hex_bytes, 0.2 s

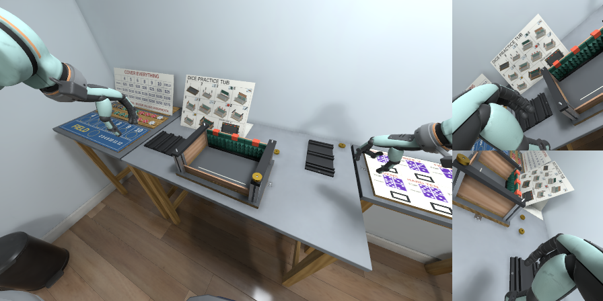R 393 326 292, 0 100 -1, -50 0 86, 27, tips 13 12 104, 13 67 105, 5 37 62. L -256 195 318, 0 100 0, -20 0 -98, 40, tips 13 -13 105, 20 -65 106, 6 -66 106. Base. Camera 518, -2 67 74, 100 3 0

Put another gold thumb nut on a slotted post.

8097DC7F87F77FE800A8080080080080080080080080080080D82A7F28037F98007F28008008008008008008008008008A682684C
